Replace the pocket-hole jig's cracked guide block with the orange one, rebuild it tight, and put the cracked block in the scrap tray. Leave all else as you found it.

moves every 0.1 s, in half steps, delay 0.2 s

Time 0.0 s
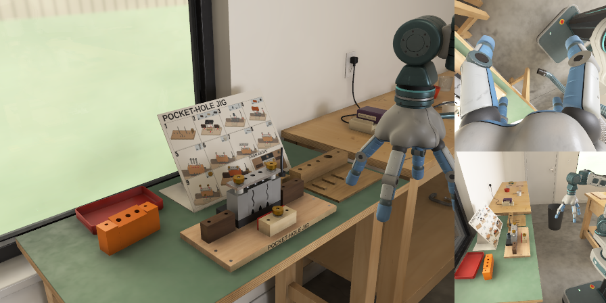C523 R574593421500600500437500423161t500407658i593500658m500593658r407500658e599537358

hold
R500494500
R500482500e500482500
R500470500e500468500
R500470500e500468500
R500484500e500484500
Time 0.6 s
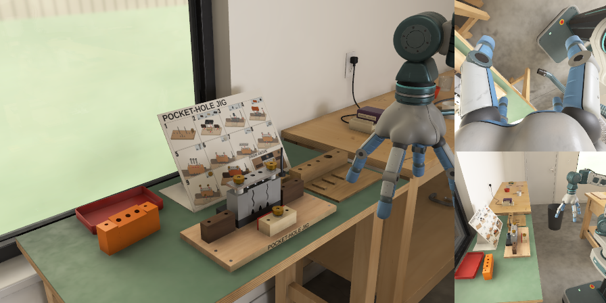C523 R575590421500600500437500423161t500407658i593500658m500593658r407500658e599534358

hold
R500500500
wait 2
B500500498
B500500492
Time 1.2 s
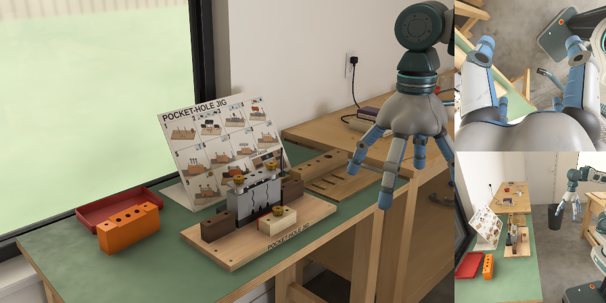C523 R575588421500600500437500422161t500407658i593500658m500593658r407500658e599532358

B500500482
B500500471
B500500461
B500500452
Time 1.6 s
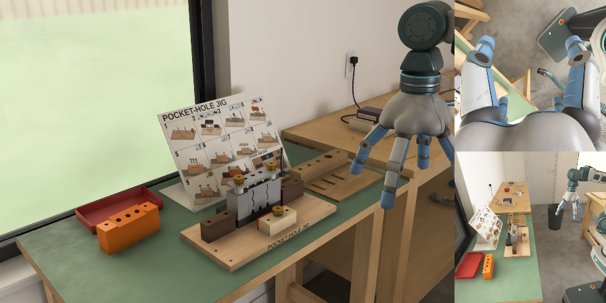C523 R578588421500600500434500425161t500407658i593500658m500593658r407500658e601532357

R502500500 B500500444
B500500437
B500500432
B500500427
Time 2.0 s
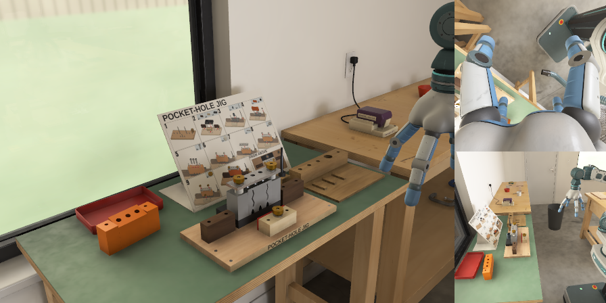C523 R594588420500600500423500436161t500407658i593500658m500593658r407500658e606532353

B500500423
B500500421
B500500421
B500500422
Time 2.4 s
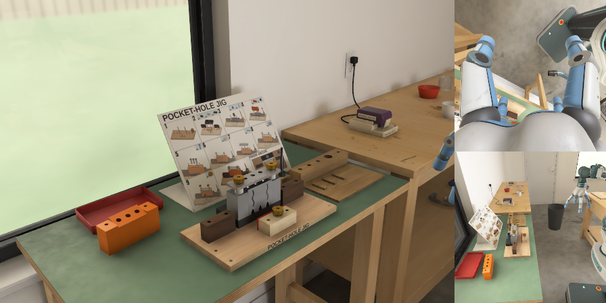C523 R615588415500600500411500455161t500407658i593500658m500593658r407500658e613532346

B500500424
B500500428
B500500433
B500500439
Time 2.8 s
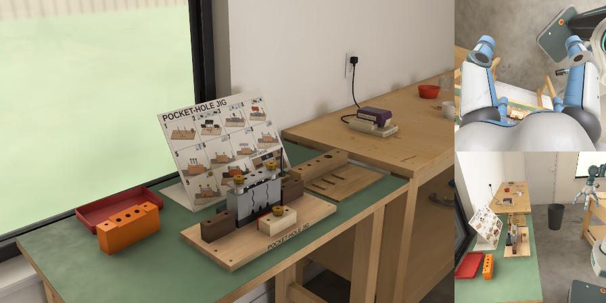C523 R636588404500600500403500477161t500407658i593500658m500593658r407500658e618532338

B500500447
B500500456
B500500465
B500500475
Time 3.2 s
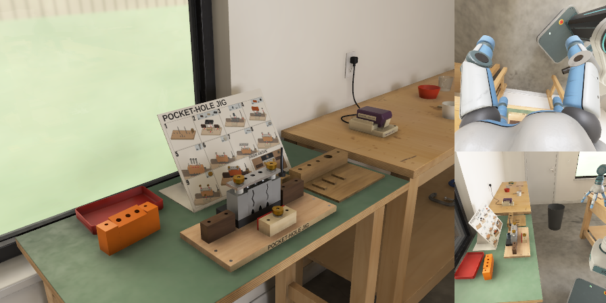C523 R650588393500600500400500494161t500407658i593500658m500593658r407500658e620532331

B500500485
R498500502 B501500496
B507500503
B516500509
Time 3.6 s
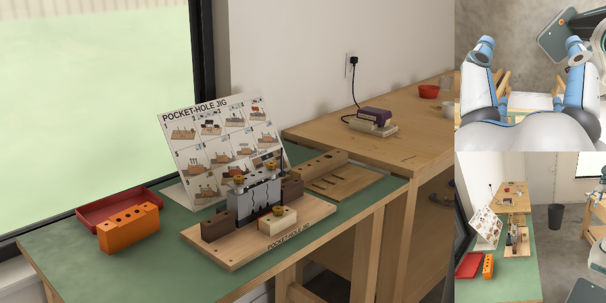C523 R654588388500600500400500501161t500407658i593500658m500593658r407500658e620532329

B526500513
B536501518
B545501522
R499500504 B552501524
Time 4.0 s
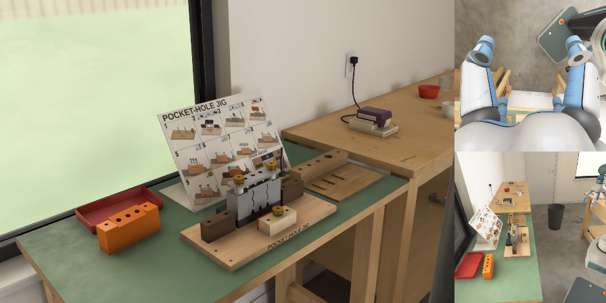C523 R652588401500600500400500497161t500407658i593500658m500593658r407500658e620532341

B558501526
B563502530
B566502531
B567502530
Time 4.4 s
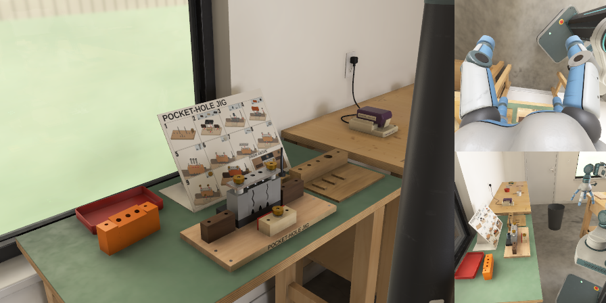C523 R646588428500600500400500490161t500407658i593500658m500593658r407500658e617532370

B566502530
B565502530
B562502528
B556502525
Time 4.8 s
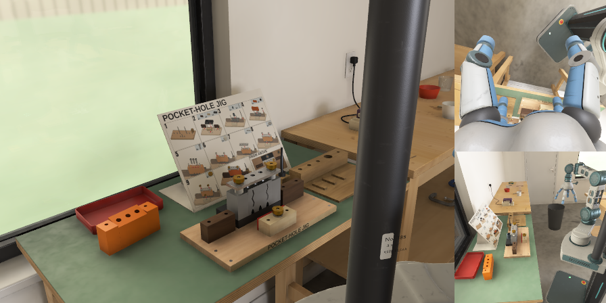C523 R634588463500600500402500481161t500407658i593500658m500593658r407500658e611532402

B549501522
B542501517
B534501515
B524501511
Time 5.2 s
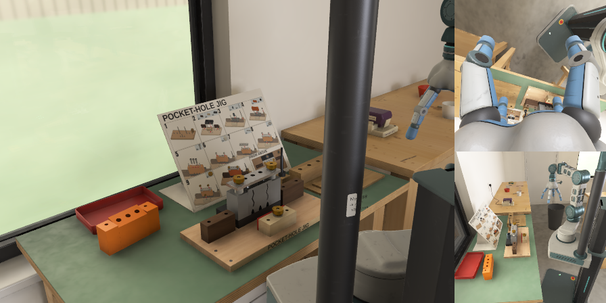C523 R622588490500600500404500474161t500407658i593500658m500593658r407500658e605532426

B514500505
hold
hold
hold
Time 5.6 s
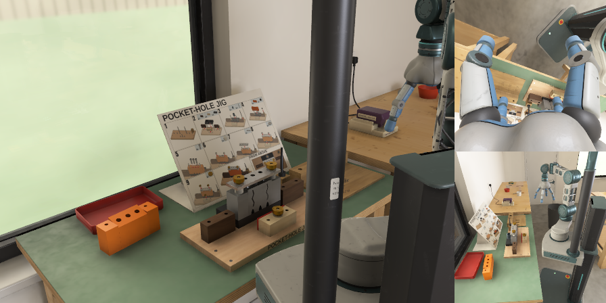C523 R617588501500600500404500471161t500407658i593500658m500593658r407500658e602532434

R500500500
hold
hold
R498500500 B500500500
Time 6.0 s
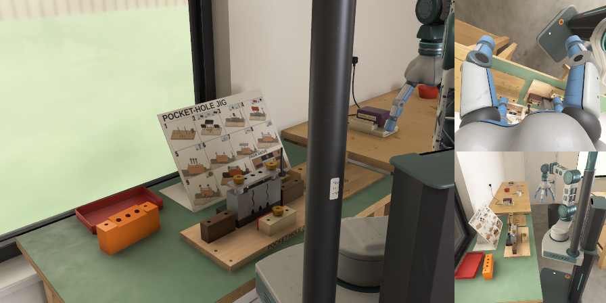C523 R617588500500600500404500471161t500407658i593500658m500593658r407500658e603532434

R486502511500502500500
R459508529500506502500
R427516550499510504500
R393524563499512504500
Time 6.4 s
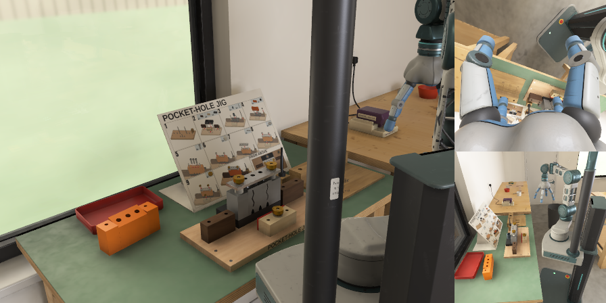C523 R615588502500600500404500472161t500407658i593500658m500593658r407500658e602532436

R361530568497516505500
R337532560497520505500
R320536548498522502500
R313540526498522500500
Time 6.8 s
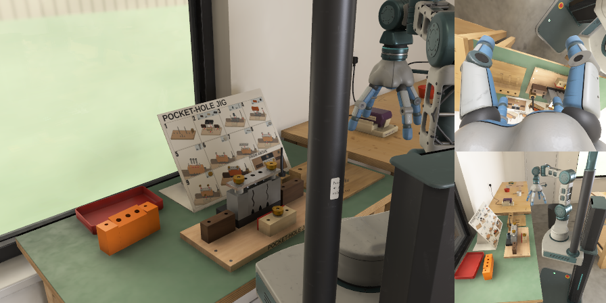C523 R590593515497600498402496483161t500407658i593500658m500593658r407500658e599532448

R317540505500520498500
R332538488502520498500
R356534477504518497500
R384528471504514497500
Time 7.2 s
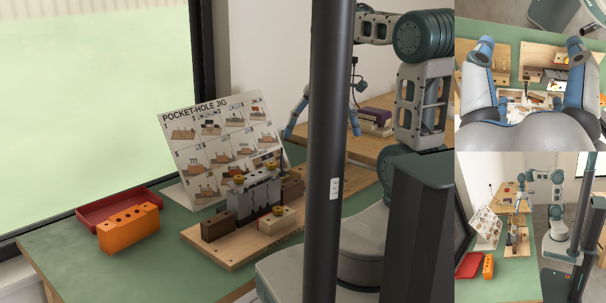C523 R552602520497600497400497499161t500407658i593500658m500593658r407500658e589532461

R415520473504510497500
R447514480502506500500
R476506491
hold
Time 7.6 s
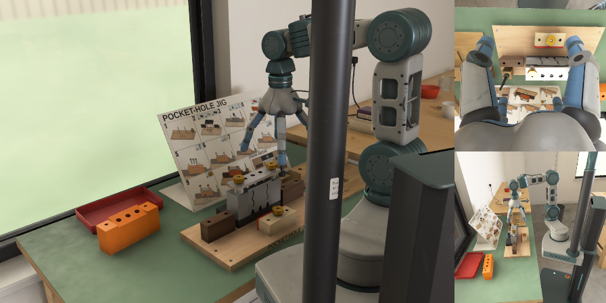C523 R529607514500600500400500509161t500407658i593500658m500593658r407500658e582532466

hold
R500500500500504500500t500501500i499500500m500499500r501500500
R500502502500528500500t500512500i488500500m500488500r512500500
R500502502500556500500
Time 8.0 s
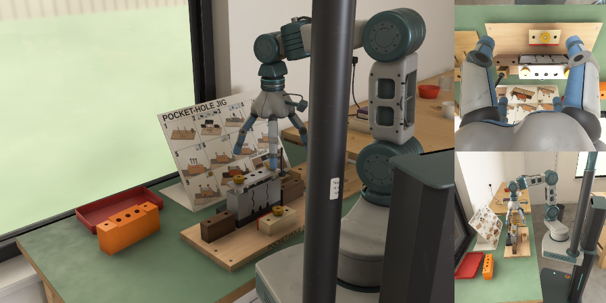C523 R528608514500600500400500510161t500407658i593500658m500593658r407500658e581532467

R499504504500582500500t500511500i489500500m500489500r511500500
R499506506500602500500t500511499i490500499m500490499r510500499
R499506506500610500500t500511500i489500500m500489500r511500500
R499506506500612500500t500511500i489500500m500489500r511500500
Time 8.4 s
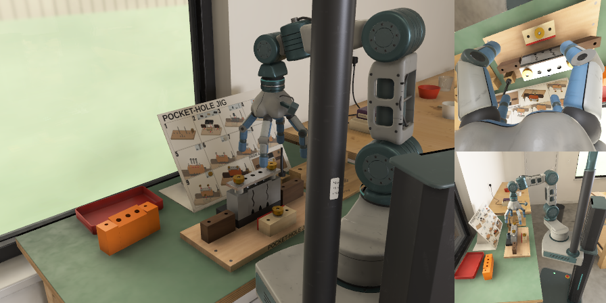C523 R527608514500600500416500554142t500420658i581500658m500581658r419500658e580532467

R499506504500612500500t500512500i489500500m500489500r511500500
R499506506500612500500t500511500i489500500m500489500r511500500
R499506506500612500500t500511500i489500500m500489500r511500500
R499506506500612500500t500512500i489500500m500489500r511500500
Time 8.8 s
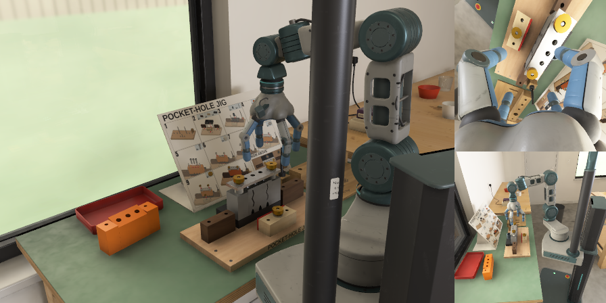C523 R527610515500600500483500599114t500435658i568500658m500568658r432500658e579532468

R499506504500610500500t500512500i489500500m500489500r511500500
R499506504500612500500t500512500i488500500m500488500r512500500
R499506506500612500500t500512500i488500500m500488500r512500500
R499506506500612500500t500512500i488500500m500488500r512500500
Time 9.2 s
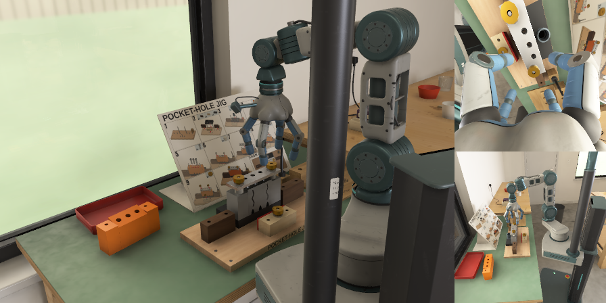C523 R527611517500600500561500579087t500449658i555500658m500555658r445500658e578532468

R499506506502610500500t500513500i487500500m500487500r513500500
R499506504502604500500t500512500i487500500m500487500r513500500e501500504
R499504504500584500500t500506500i487500500m500487500r513500500
R501502504500560502500t500504500i494500500m500494500r506500500
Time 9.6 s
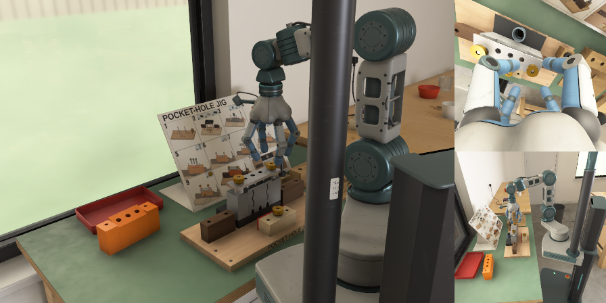C523 R527613518500600500600500509058t500464658i541500658m500541658r459500658e577532469

R498502502500532502500i497500499m500497499r503500499
R498500498500510500500t500506498i494500497m500494497r506500497
Rt500501500i497500500m500497500r503500500
R500500500
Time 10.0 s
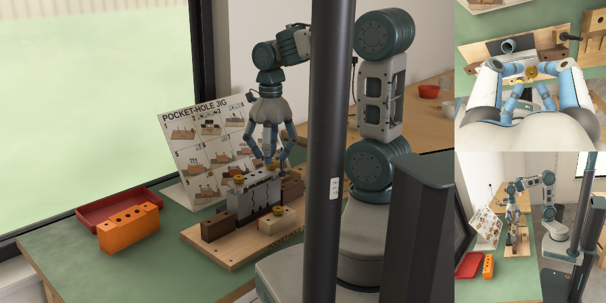C523 R526613519500600500596500471043t500470658i532500658m500532658r468500658e577532469

hold
hold
Rt500499500
hold
hold
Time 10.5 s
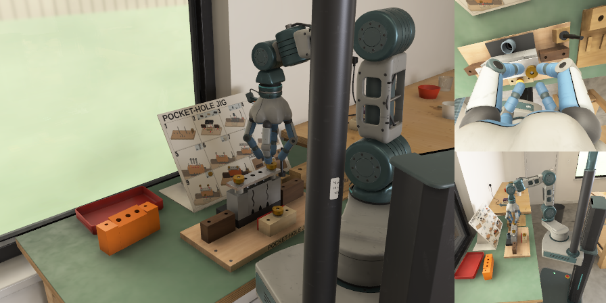C523 R527613519500600500596500472040t500471658i529500658m500529658r471500658e577532469

R500520500
R500536500
R500536500
R500522500
R500510500
